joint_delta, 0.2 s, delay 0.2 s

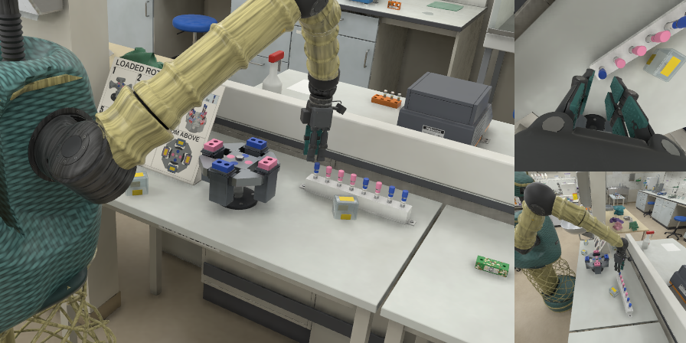R joints 133 19 20 94 143 49 66, 806 -219 128, 0 0 -100, -62 -79 0, 30. Torso joints 591. Base. Camera -518 -1110 881, 68 56 -46, 66 -74 7

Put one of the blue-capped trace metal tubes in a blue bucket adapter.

R478497497501490477507500 B500500500
